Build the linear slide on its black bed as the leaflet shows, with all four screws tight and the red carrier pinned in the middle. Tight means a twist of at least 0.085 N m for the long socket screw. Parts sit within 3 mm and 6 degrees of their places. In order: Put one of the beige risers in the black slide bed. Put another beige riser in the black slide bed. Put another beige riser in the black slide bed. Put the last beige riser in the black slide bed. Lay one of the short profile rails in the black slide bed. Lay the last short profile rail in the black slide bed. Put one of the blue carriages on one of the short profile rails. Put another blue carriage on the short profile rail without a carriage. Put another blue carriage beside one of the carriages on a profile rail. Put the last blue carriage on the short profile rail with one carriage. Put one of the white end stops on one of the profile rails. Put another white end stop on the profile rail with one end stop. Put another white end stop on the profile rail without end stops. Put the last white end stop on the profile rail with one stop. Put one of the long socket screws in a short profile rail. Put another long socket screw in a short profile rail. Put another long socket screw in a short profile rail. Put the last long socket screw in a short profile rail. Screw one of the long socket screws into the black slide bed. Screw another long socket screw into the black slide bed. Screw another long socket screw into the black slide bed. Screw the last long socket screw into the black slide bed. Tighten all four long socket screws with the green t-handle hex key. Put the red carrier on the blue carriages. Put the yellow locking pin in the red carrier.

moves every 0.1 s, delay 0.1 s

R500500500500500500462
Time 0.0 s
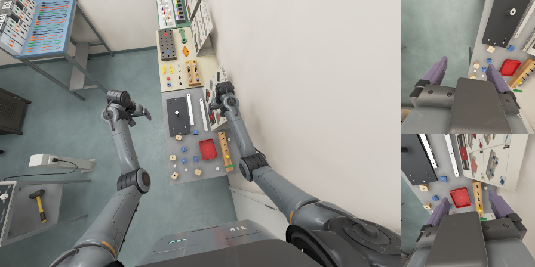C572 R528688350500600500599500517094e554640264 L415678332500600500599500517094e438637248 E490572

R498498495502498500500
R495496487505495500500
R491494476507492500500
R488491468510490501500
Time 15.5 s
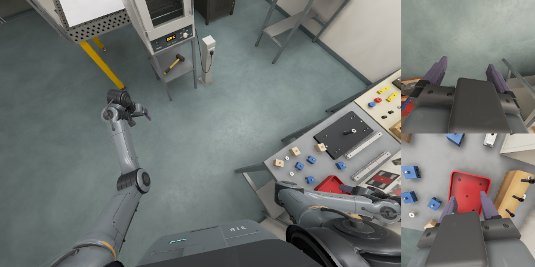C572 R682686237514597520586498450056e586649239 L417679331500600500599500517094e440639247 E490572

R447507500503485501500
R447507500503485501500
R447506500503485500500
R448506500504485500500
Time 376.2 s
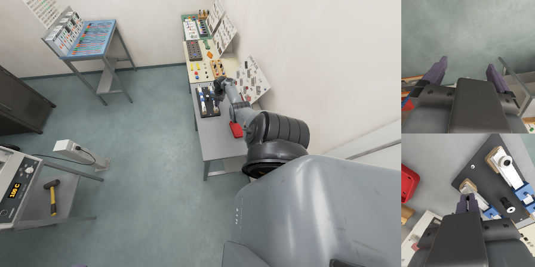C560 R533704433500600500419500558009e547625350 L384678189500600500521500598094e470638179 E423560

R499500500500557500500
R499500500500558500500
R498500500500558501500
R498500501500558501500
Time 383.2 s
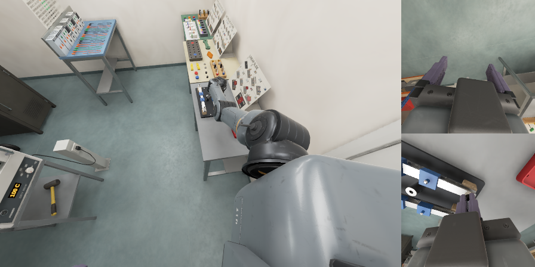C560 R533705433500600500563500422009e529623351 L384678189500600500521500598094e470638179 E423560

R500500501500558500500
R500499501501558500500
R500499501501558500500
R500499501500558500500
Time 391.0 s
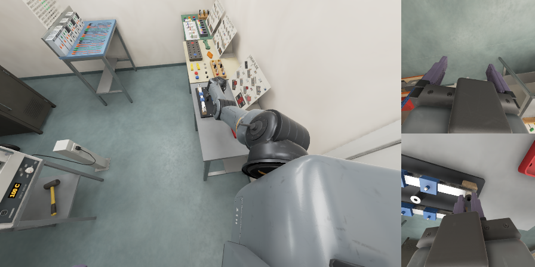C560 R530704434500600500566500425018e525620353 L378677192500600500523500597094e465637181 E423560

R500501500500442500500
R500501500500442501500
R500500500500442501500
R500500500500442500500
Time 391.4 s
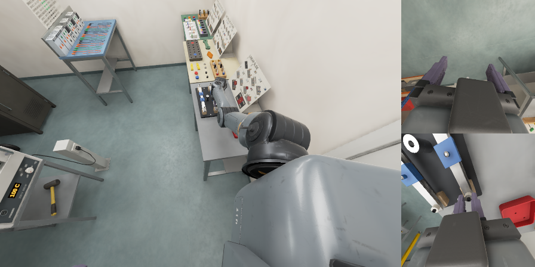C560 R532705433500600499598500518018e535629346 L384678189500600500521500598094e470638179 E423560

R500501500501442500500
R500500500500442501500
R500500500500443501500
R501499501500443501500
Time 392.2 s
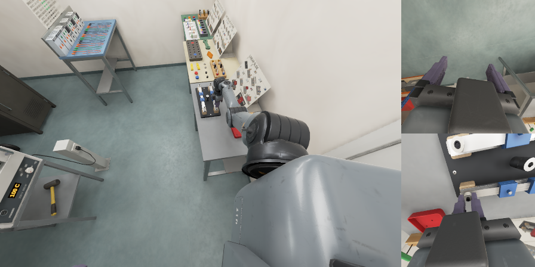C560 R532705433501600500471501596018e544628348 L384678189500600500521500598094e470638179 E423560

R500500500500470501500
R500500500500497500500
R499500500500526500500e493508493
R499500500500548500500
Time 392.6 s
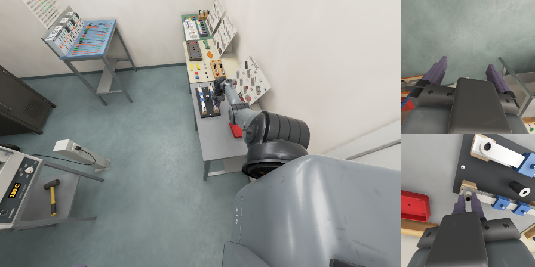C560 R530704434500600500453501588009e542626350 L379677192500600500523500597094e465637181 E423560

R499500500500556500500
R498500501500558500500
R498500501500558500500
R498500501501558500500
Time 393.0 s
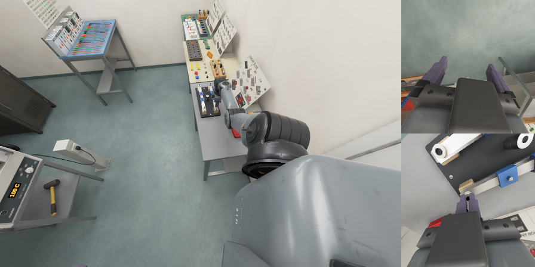C560 R533705433500600499535501594009e541630346 L384678189500600500521500598094e470638179 E423560

R498500501501559501500
R498500502501559501500
R499500502500558500500
R499500502500558500500
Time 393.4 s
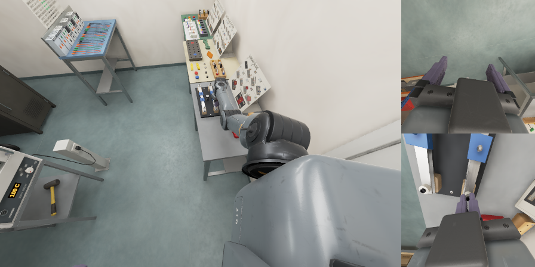C560 R533705433500600499591500542009e537630345 L384678189500600500521500598094e470638179 E423560

R499500502501558500500
R499500502501558500500
R499500502501558500500
R500500502501559500500e486481514
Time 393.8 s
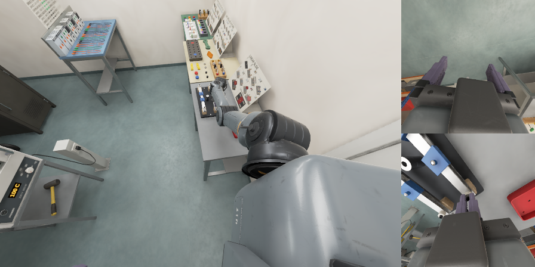C560 R532705433500600499585500447009e531625349 L384678189500600500521500598094e470638179 E423560

R500500502501559500500
R500500502501558500500
R500500502501558500500
R500500501501559500500
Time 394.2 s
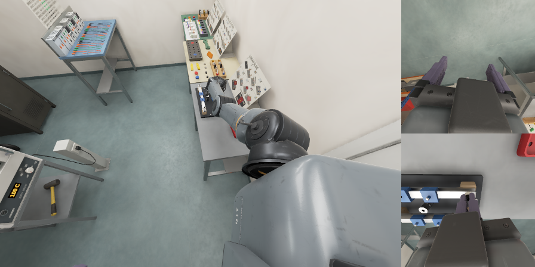C560 R532705433500600500513500401009e527616356 L384678189500600500521500598094e470638179 E423560

R500499501500559500500
R500499501500558500500
R500499501500557500500
R500499501500554500515
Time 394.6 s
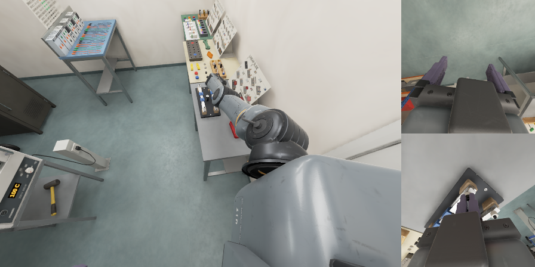C560 R530704434500600500430500428009e525608362 L378677192500600500523500597094e465637181 E423560

R500499501500535500510
R500499501500515500500e497503498
hold
R500499500501501500500
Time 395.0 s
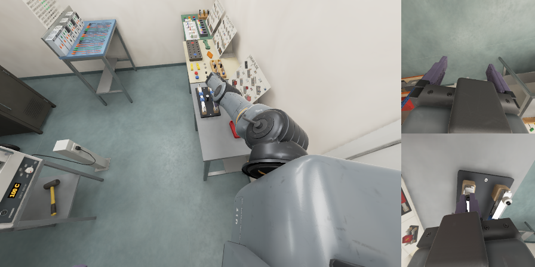C560 R532705433500600500411500454024e529608361 L384678189500600500521500598094e470638179 E423560

hold
hold
hold
R500500501
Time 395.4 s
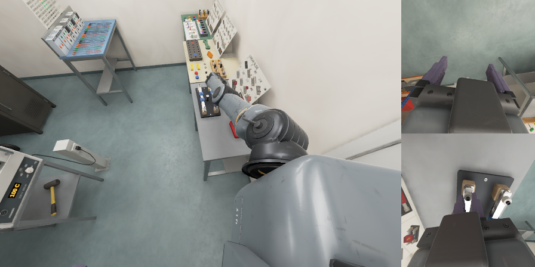C560 R532705433500600501411500454019e528609360 L384678189500600500521500598094e470638179 E423560

hold
hold
R500500500500475500500
R500500500500450500500
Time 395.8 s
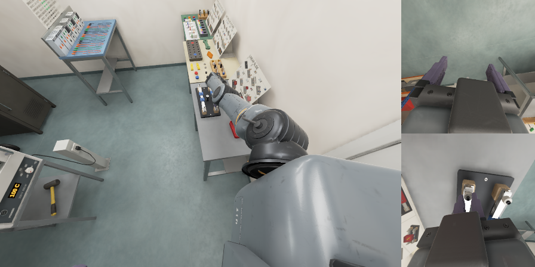C560 R530704434500600501413500451019e525608361 L378677192500600500523500597094e465637181 E423560

R500501499500442500500
R500501500500442500500
R500500500500442500500
R500500500500442500500
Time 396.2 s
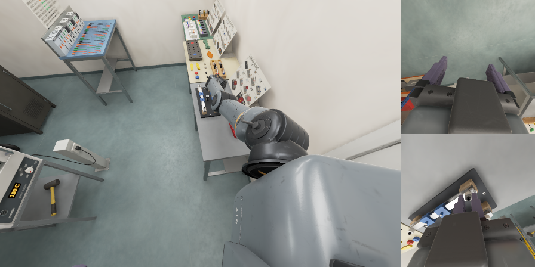C560 R532705433500600501495501400019e527616355 L384678189500600500521500598094e470638179 E423560

R500501499500441500500
R500500500500441500500
R500500500500442500500
R500500500500442500500
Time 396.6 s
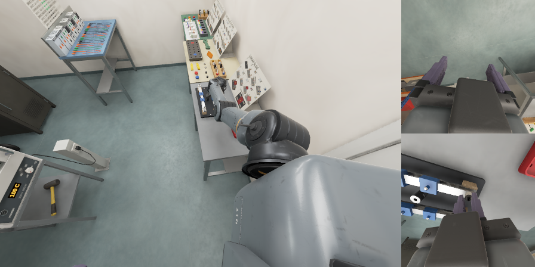C560 R532705433500600500575500434019e530624350 L384678189500600500521500598094e470638179 E423560

R500500500500442500500
R500500500500442501500
R500500500500443501500
R501501500500443500500
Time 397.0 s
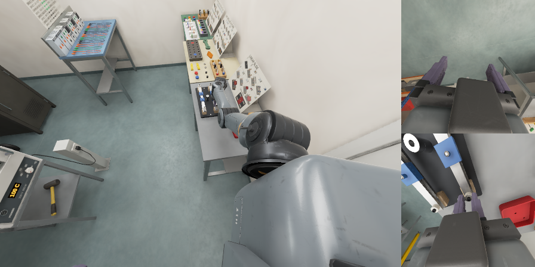C560 R532705433500600500598500518019e536630346 L384678189500600500521500598094e470638179 E423560

R500501500500442500500
R500500501500442501500
R500499501500442501500
R500499500500442501500
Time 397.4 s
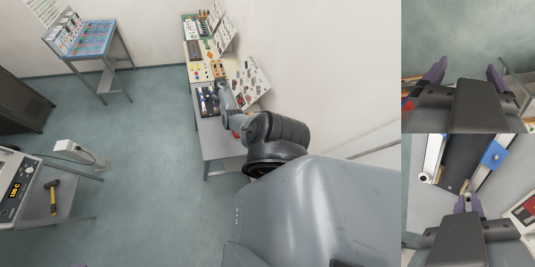C560 R532705433500600499547500588019e541630346 L384678189500600500521500598094e470638179 E423560

R500500500500442501500
R500500500500442500500
R500500500500443500500
R500500500500447501482
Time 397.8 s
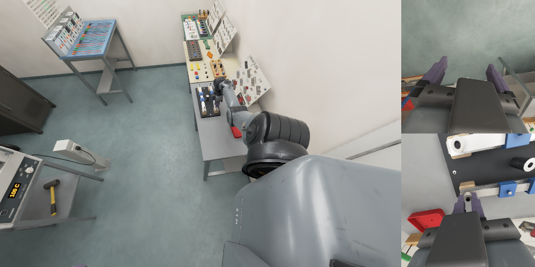C560 R532705433501600500461501592019e546626350 L384678189500600500521500598094e470638179 E423560

R500500500500469501500
R500500500500497500500
R499500500500526500500
R499500500500548501500e490513488
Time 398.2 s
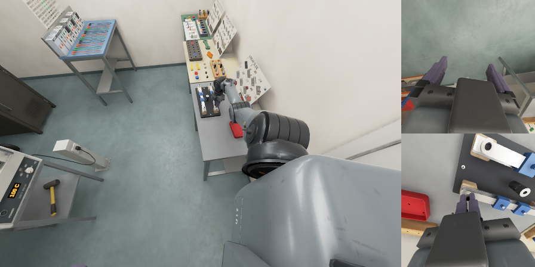C560 R530704434501600500445501583009e544623352 L378677192500600500523500597094e465637181 E423560

R499500500500557501500
R499500501500559500500
R499500501500559500500
R498500501501559501500
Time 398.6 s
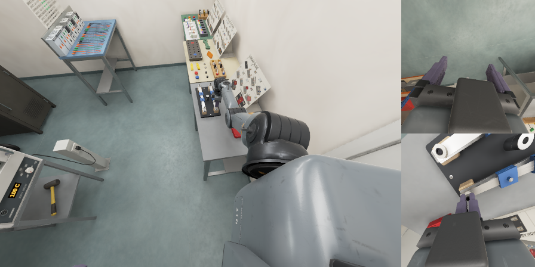C560 R533705433500600499534501594009e542630346 L384678189500600500521500598094e470638179 E423560

R498500501501559501500
R499500501500559500500
R499500502500559500500
R499500502501559500500
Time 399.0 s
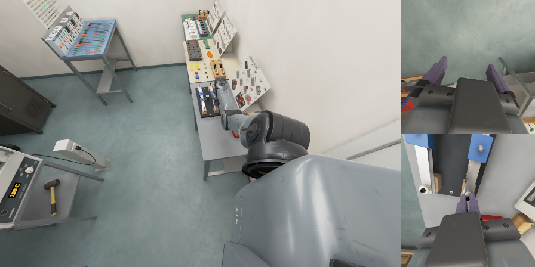C560 R533705433500600499594500533009e537630345 L384678189500600500521500598094e470638179 E423560

R499500502501559500500
R499500502501559501500
R499500502501559501500
R500500502501559500500
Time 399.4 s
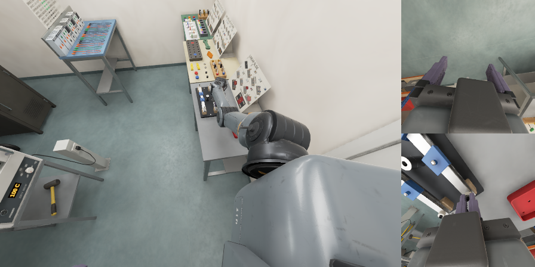C560 R532705433500600500585500448009e532626348 L384678189500600500521500598094e470638179 E423560

R500500502500559500500
R500500502500559500500
R500499502501559500500
R500499501501559500500
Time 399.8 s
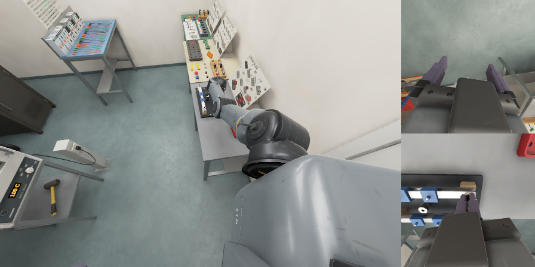C560 R532705433500600500514500401009e528618354 L384678189500600500521500598094e470638179 E423560

R500499501500559500500
R500499501500559500500
R500499501500559500500
R500499501500555500515
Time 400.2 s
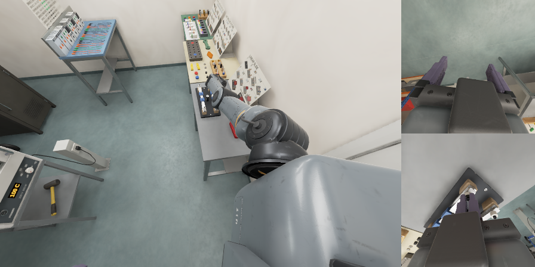C560 R530704434500600500439500421009e524611359 L378677192500600500523500597094e465637181 E423560

R500499501500536500509
R500499500500516500500
hold
hold
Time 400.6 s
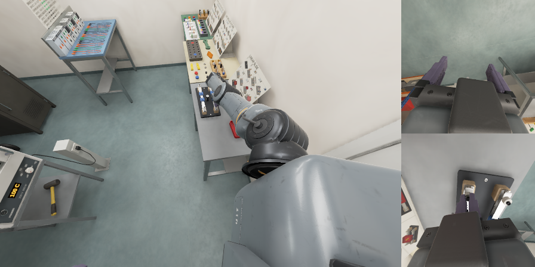C560 R533705433500600500411500454018e529608361 L384678189500600500521500598094e470638179 E423560

hold
hold
hold
hold
R500500500500477500500
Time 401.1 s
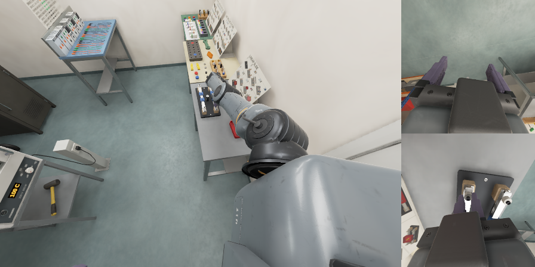C560 R530704434500600500411500455018e525607362 L378677192500600500523500597094e465637181 E423560

R500500500500454500500
R500501500500447500500
R500500501501446500500
R500500500500446500500
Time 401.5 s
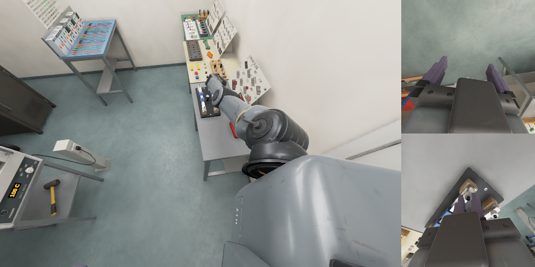C560 R533705433500600501467501405018e527613358 L384678189500600500521500598094e470638179 E423560

R500501500500446500500
R501500500500446500500
R500500499500446500500
R500501500500446500500
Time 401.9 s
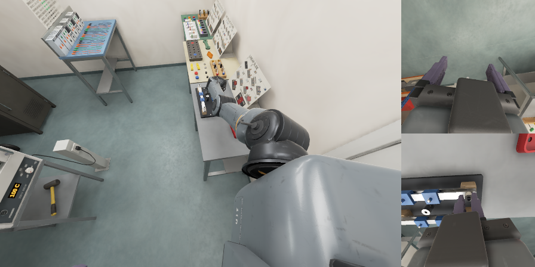C560 R530704434500600500538500407018e524617355 L378677192500600500523500597094e465637181 E423560

R500501500500450500482
R500500500500472500500
R500500500500498501500
R500500501500524501500
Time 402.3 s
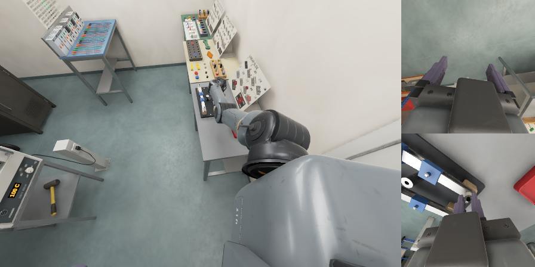C560 R532705433500600500580500441011e530624350 L384678189500600500521500598094e470638179 E423560

R500500501500543500500
R500499501500551499500
R500499501500553500500
R500499501501553500500
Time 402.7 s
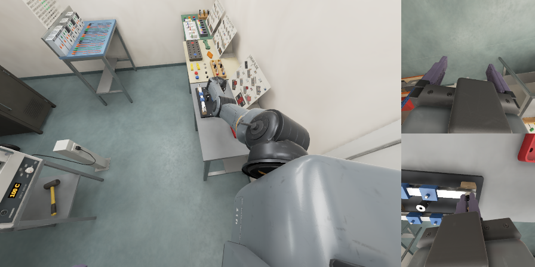C560 R533705433500600500522500402009e527617355 L384678189500600500521500598094e470638179 E423560

R500499501501553500500
R500499501500553500500e501486509
R500499501500553500500
R500499501500553500500
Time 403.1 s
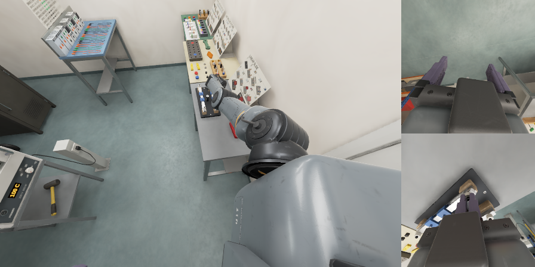C560 R533705433500600500445500417009e528611359 L384678189500600500521500598094e470638179 E423560

R500499501500549500515
R500499501500532500509
R500499500500514500500
R500499500500505500500
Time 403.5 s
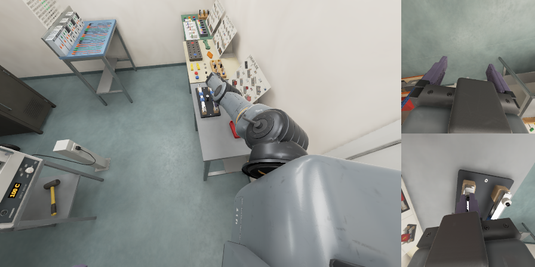C560 R533705433500600500412500453019e529608361 L384678189500600500521500598094e470638179 E423560

hold
hold
hold
hold
R500490500
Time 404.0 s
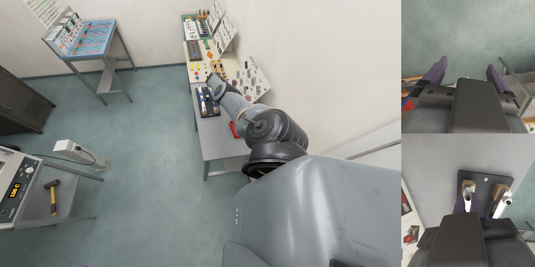C560 R530704434500600500410500456018e526607362 L378677192500600500523500597094e465637181 E423560

R500480500
R499474501
R500473500
R500479499
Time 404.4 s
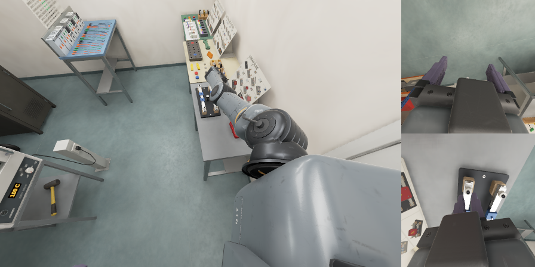C560 R530695434500600500410500456018e522607361 L378677192500600500523500597094e465637181 E423560

R500487499
R500493499
hold
R500500500
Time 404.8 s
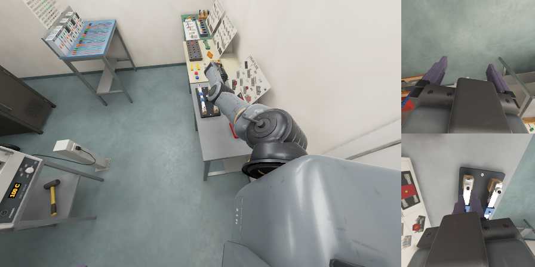C560 R532691433500600500411500454018e523607360 L384678189500600500521500598094e470638179 E423560

hold
hold
R500501502501500500500
R501502506503500501500
R503504511505501502500e501511494
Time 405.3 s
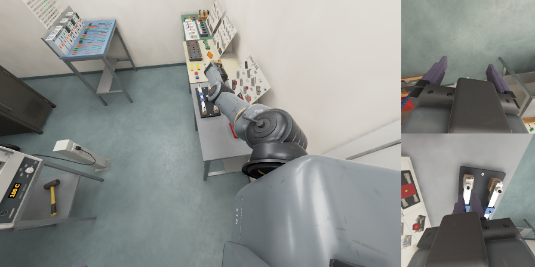C560 R530690435500600502410501455018e519606361 L378677192500600500523500597094e465637181 E423560

R505505516507501503500e502517491
R505505517509500503500e502522488
R505503517509499504500e504526484
R505501514509498505500e507528481
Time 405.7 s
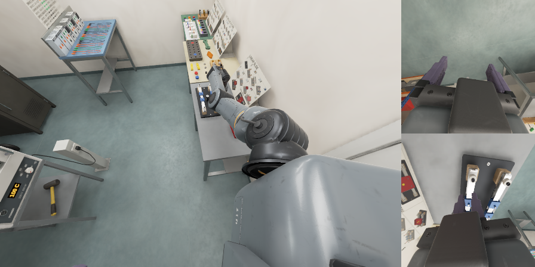C560 R532692442495599514410501456018e521615356 L378677192500600500523500597094e465637181 E423560

R506500509507497505500e510530478
R506500500505495504500e513532476
R506499491502493502500e516532473
R507498482499492500500e519530472
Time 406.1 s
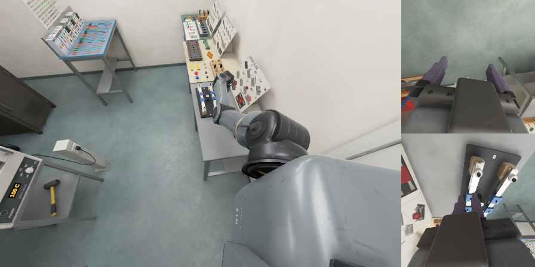C560 R534692443488597520414500449018e526628346 L378677192500600500523500597094e465637181 E423560

R510498474496491498500e521527472
R513499468494492496500e521523473
R515499466493493494500e520519475
R516499467493494493500e519515478
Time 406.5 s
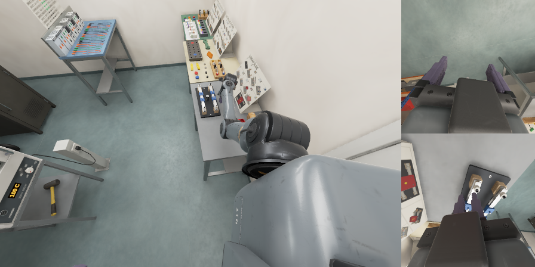C560 R542692429493599510421501438018e539640333 L384678189500600500521500598094e470638179 E423560

R516499471494495493500e517511482
R513499477495497494500e513508486
R509499484496498496500
R505499492498499498500
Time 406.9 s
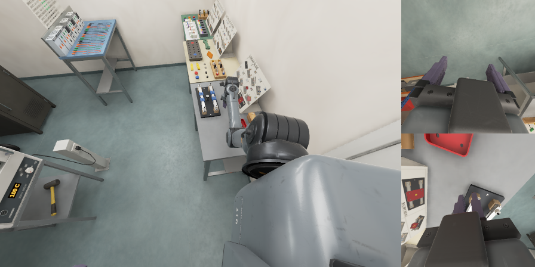C560 R548691419501600504425503434018e545643327 L384678189500600500521500598094e470638179 E423560

R501499498
hold
R500500500
hold
R503500497500498500521
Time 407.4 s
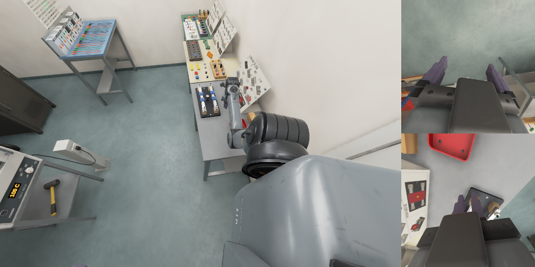C560 R546690418502600503424503435018e542643327 L378677192500600500523500597094e465637181 E423560

R511500489500495499500
R522501479500491498500
R532501471500487498500
R537501465500484498500
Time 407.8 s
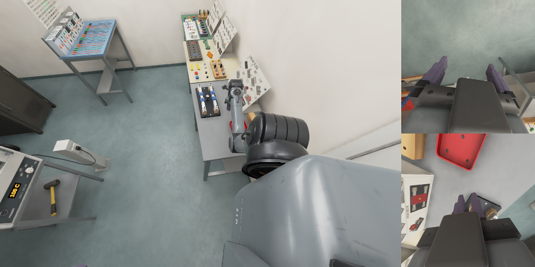C560 R555690410504600503434505425026e545646319 L378677192500600500523500597094e465637181 E423560

R539500463500482498500e500510468
R540500462500482498500
R540500463500482498500
R540501462500483497500
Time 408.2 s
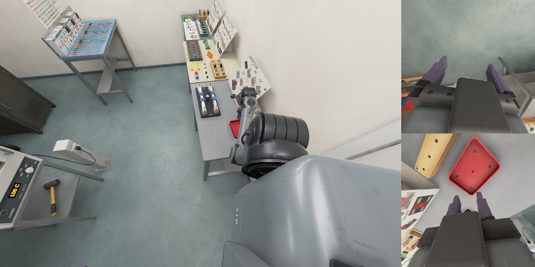C560 R575691393506600505458507409039e548651305 L384678189500600500521500598094e470638179 E423560

R540501462500483497500
R540501462500482497500
R539501463500482497500
R539502463500483497500e490501492
